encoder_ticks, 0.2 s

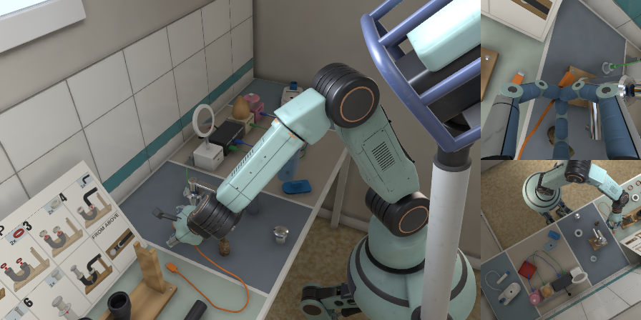R joints -29 13 111 114 -49 11, 502 106 102, 53 -42 -74, -47 -87 15, 0, tips 0 -9 133, 5 3 131, -8 6 133. Torso joints 147. Base. Camera 198 724 855, 17 -77 -62, -98 -19 -3
1715,2200,3309,3342,1494,2169,0,0,-9,133,5,3,131,-8,6,133,147,0,0,2048

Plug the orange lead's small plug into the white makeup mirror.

1723,2157,3330,3219,1524,2238,0,0,1,126,-5,-3,123,5,-3,122,147,0,0,2048
